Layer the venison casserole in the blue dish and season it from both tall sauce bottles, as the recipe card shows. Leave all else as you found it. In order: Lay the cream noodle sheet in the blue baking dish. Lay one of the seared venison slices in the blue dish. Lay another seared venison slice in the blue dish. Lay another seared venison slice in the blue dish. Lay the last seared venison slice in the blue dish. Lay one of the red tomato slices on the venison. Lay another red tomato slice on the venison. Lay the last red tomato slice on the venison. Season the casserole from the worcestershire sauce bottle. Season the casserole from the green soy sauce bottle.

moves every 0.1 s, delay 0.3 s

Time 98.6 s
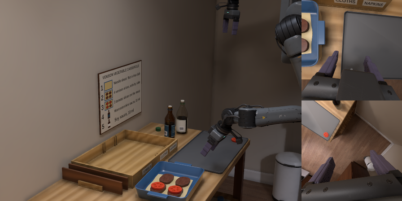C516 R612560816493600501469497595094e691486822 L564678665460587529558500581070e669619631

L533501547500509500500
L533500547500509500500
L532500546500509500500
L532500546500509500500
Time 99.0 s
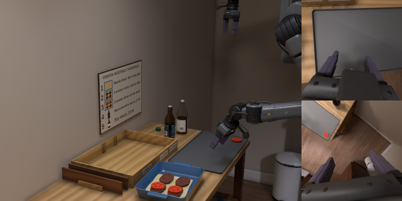C516 R611561816493600501469497595094e691486822 L578678686465587534569500572070e678615633

L532501546500509500500
L531502546500509500500e495504503
L531502547500508500500e493506508
L532504546500506500500e492507511
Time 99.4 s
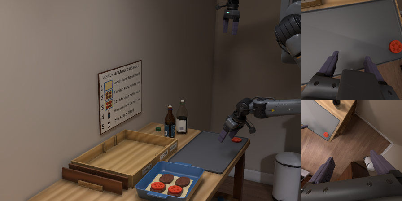C516 R612561816494600501469497595094e691486822 L593678706470587539579500562070e681613631

L531506544500505500500e492507516
L529508542e494505520
L526509538500502500500e496504522
L518507527
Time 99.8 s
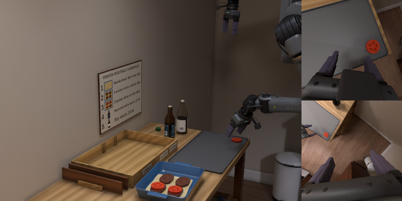C516 R611561816493600501469497595094e691486822 L607680726474587542585500553070e678616634

L511504516
L505502507
hold
hold
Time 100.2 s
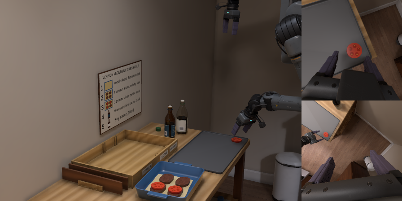C516 R612561816494600501469497595094e691486822 L617683741475587542586500550070e676617643

L499503502
L498508505
L496514508
L495518510
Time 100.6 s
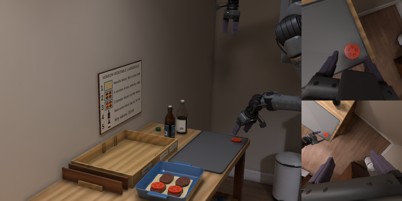C516 R611561816493600501469497595094e691486822 L618684742475587542586500550070e676618644

L495518510
L496516510e488505508
L496513507e486505503
L497510504e488504500
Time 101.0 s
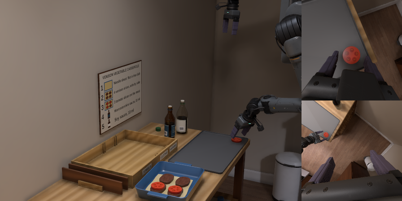C516 R611561816493600501469497595094e691486822 L616690745475587542586500550070e674619648

L499505502500500499500e493502500
hold
hold
L501500499500500500478
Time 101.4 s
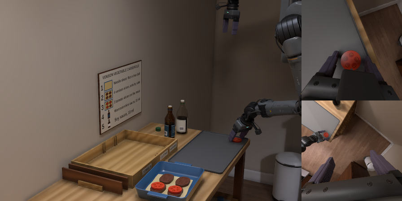C516 R611561816493600501469497595094e691486822 L615695748475587542586500550070e669620650

hold
L500500500
hold
hold
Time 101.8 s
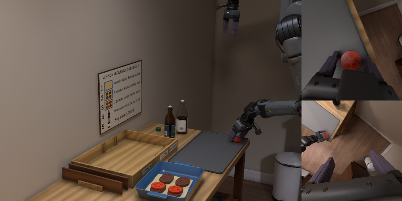C516 R612561816493600501469497595094e691486822 L615695748476587542586500550070e668621650

L500500500500500500497
hold
hold
L500501500
hold
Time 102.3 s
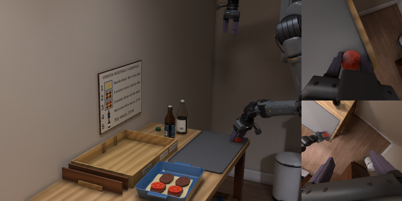C516 R612561816493600501469497595094e691486822 L614695748476587542586500550049e668621650

hold
L498494498
L495487494
L489477487500499500500
L483469481500498500500
L477470474500497500500
L483483480500497500500
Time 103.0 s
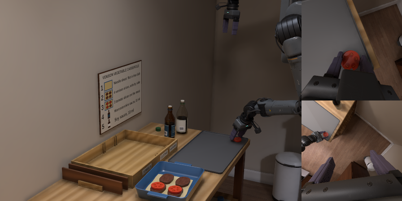C516 R612561816493600501469497595094e691486822 L614693747476587542586500550048e668621648

L493495492
hold
hold
hold
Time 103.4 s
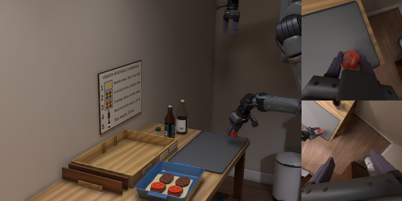C516 R611561816493600501469497595094e691486822 L606682738474587541584499554048e669620642

hold
L496498495
L491495489
L483493480500499500500
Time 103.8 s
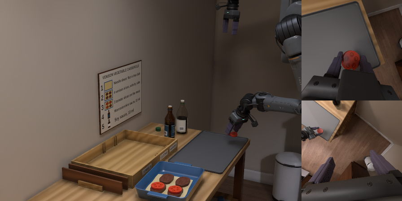C516 R612561816493600501469497595094e691486822 L605682738474587541584499554048e669620642

L476493472500497500500
L470495465500494500500
L466497461500492500500
L465499459500490500500
